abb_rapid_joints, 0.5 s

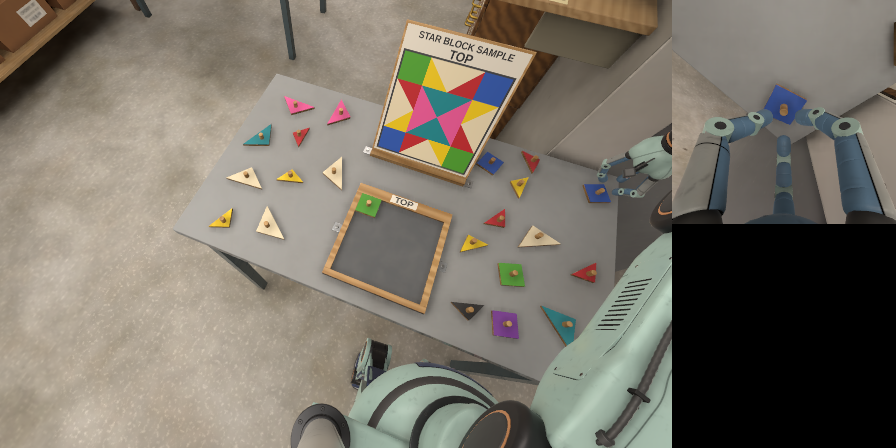R joints 23 67 37 3 67 -42, 640 -280 67, 4 -2 -100, 95 32 3, 31, tips 0 -23 146, 20 12 146, -21 11 146. Torso joints 287. Base. Head 21 67. Camera 27 230 714, 37 14 -92, 36 -93 0
MoveAbsJ [22.9,66.9,37.2,2.6,66.6,-42.1], vmax, fine, tool0;
g_MoveTo 31.0;
Set_thumb [0.0,-23.5,146.5];
Set_index [20.4,11.6,146.4];
Set_middle [-20.6,11.4,146.4];
Set_torso [287.3];
Set_base [0.0,0.0,0.0];
Set_head [20.9,66.8];

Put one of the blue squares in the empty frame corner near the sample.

MoveAbsJ [22.9,68.1,36.6,2.5,65.6,-42.1], vmax, fine, tool0;
Set_thumb [0.0,-23.3,146.4];
Set_index [21.0,12.0,146.3];
Set_middle [-20.8,12.1,146.1];
